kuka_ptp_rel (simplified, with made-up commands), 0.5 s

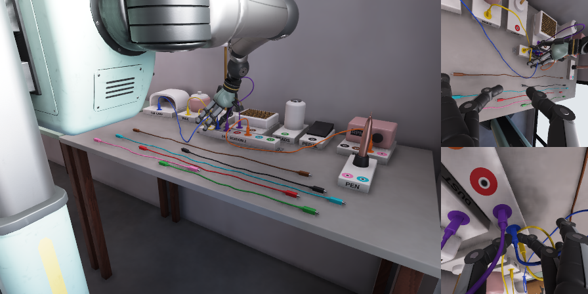R joints 91 7 -109 63 -53 20 -9, 629 57 839, 1 38 -93, -95 29 11, 4, tips 0 -12 143, 23 78 145, 0 10 146, -23 81 144. L joints 118 82 -105 126 -64 16 -124, 480 276 1024, 32 -46 -83, 0 -88 48, 40, tips 0 29 145, 23 -103 129, 0 -28 147, -23 -102 129. Torso joints 691. Base. Camera -255 -529 1180, 77 50 -39, 54 -84 -1

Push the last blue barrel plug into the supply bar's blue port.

R: PTP_REL {A1 -0.37, A2 -0.45, A3 -0.29, A4 -1.00, A5 0.21, A6 0.30, A7 -0.38}
R: GRIP(0.0)
L: PTP_REL {A1 -0.08, A2 -0.17, A3 -0.06, A4 -0.26, A5 0.06, A6 0.04, A7 -0.08}
L: GRIP(39.5)
